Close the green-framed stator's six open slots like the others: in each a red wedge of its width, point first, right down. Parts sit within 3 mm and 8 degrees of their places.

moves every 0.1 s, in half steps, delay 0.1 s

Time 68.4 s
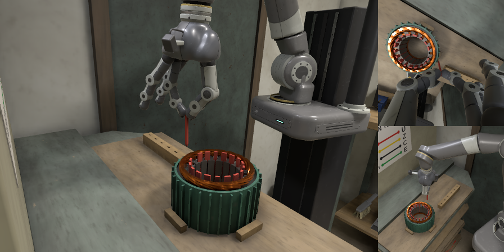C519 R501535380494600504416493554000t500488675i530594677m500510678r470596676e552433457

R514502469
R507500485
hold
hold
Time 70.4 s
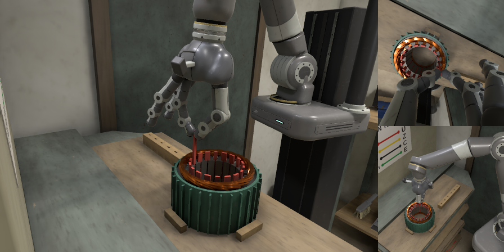C519 R504543374491599507418488556000t500488675i530594677m500510678r470596676e547436452

R500522500
R500532500
R502536501
R502532501
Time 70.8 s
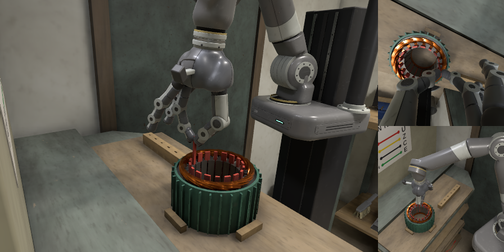C519 R504548374491599507418488556000t500488675i530594677m500510678r470596676e545438451

R500526500
R500516500
R500508500
R499504502
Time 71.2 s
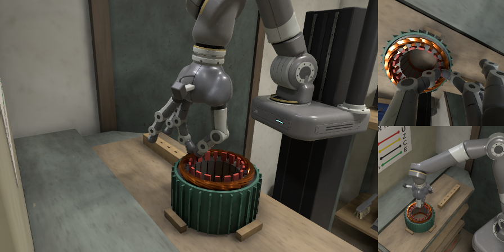C519 R504553374491599507418488556000t500488675i530594677m500510678r470596676e543439450

hold
R500500500
hold
Rt500507498m500489496r500499500
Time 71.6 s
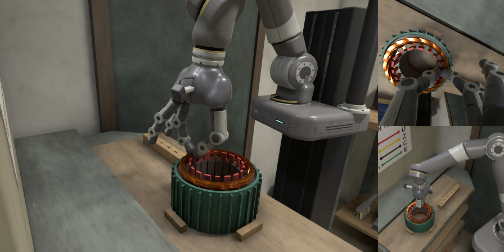C519 R504554374491599507418488556000t500488675i530594677m500510678r470596676e543439450

R500498500t500502499m500496499
Rt500499500m500501500r500501500
R500496500t500498500m500502500r500501500
Rt500497499m500503499
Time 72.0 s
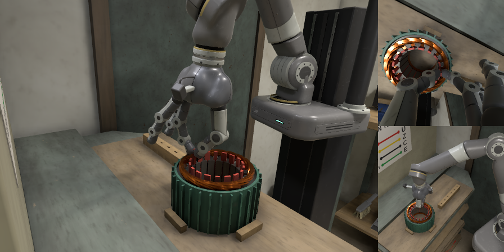C519 R504553374491599507418488556001t500487676i530594677m500511678r470595676e543439450

Rt500496499m500504499
R501496503t500494500i500515492m500506500r500514492
R502490501i500522487r500520488
R503486499i500523486r500520487
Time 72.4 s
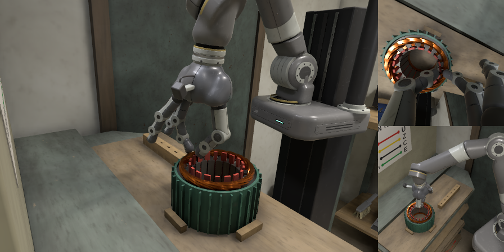C519 R504553374491599507418488556009t500483675i530598675m500515678r470598675e544438450

R505484496i500515489r500515489
R509486493i500509492r500510492
R513494489i500506495r500507495
R516502489r500504497
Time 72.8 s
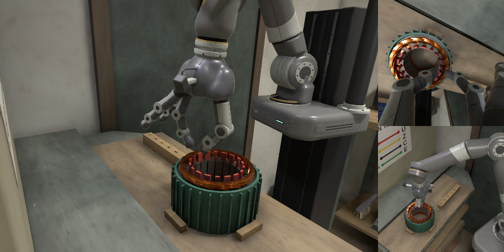C519 R506549373491599507418488556015t500480676i530621659m500518678r470622659e546437450

R511514493
R507522497
R504522498
R501516498
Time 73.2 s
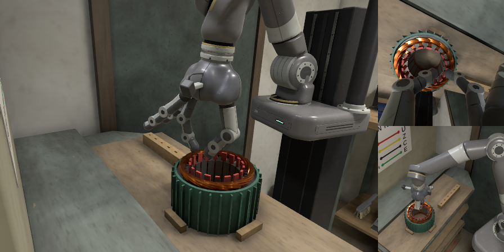C519 R508553371491599507418488556015t500480676i530625657m500518678r470625657e544439448

R499508502
hold
R499502502m500502501
Rm500503501
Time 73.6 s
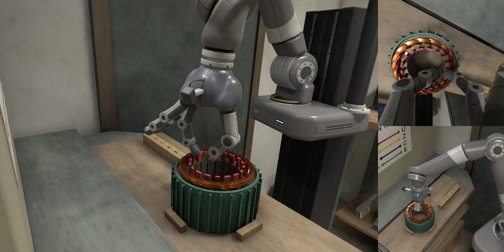C519 R508554371491599507418488556013t500480676i530625657m500516677r470625657e544439448

R499500502t500495500m500508501
R499488502t500487500m500518501
R499472502t500483500m500526500
R502450501496500502500t500487500m500518500e523482521
R502430501491500507500m500505500
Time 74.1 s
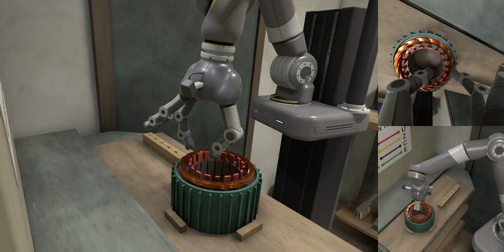C519 R508548371490599506418488556049t500466676i530625657m500538678r470625657e547436451

R502416504486500512500m500498500
R505410503482500515500
R503418502482500515500m500498500
R501436503486500512500
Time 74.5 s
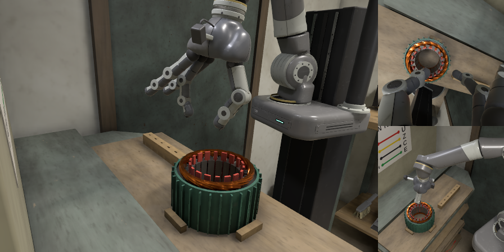C519 R509529372479598493419487557051t500463676i530625657m500537678r470625657e566428458

R500454500490500508500
R500470500
R500486500497500501500
hold
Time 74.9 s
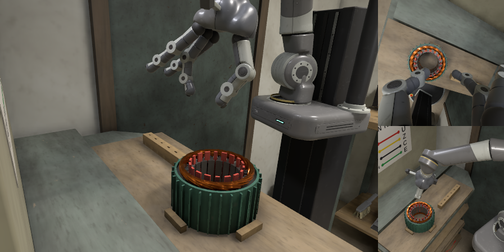C519 R509522372475596488420486558050t500463676i530625657m500536678r470625657e575426460

hold
hold
hold
hold
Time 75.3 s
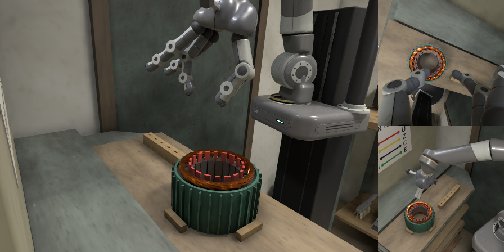C519 R509522372475596488420487558050t500463676i530625657m500536678r470625657e575426460

hold
hold
hold
hold
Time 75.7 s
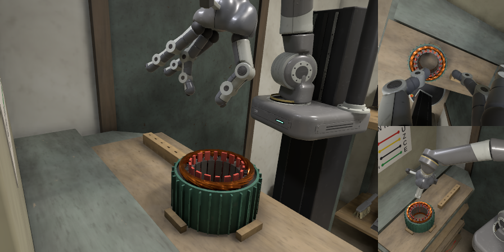C519 R509522372475596488420487558050t500463676i530625657m500536678r470625657e575426460

done
